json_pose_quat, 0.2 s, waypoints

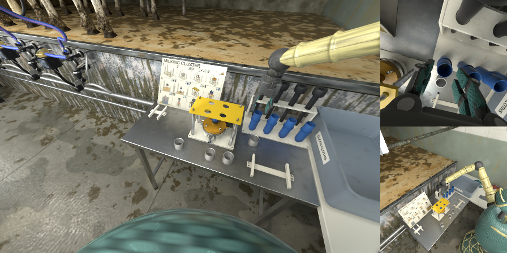R 745 -289 168, 0 0 -100, -26 -97 0, 52. Camera 131 7 623, 70 7 -71, 10 -100 0
{"arm": {"position": [0.745, -0.289, 0.168], "rotation": [0.000, 0.992, -0.129, -0.001], "gripper": 0.052}}

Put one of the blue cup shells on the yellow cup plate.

{"arm": {"position": [0.745, -0.290, 0.158]}}
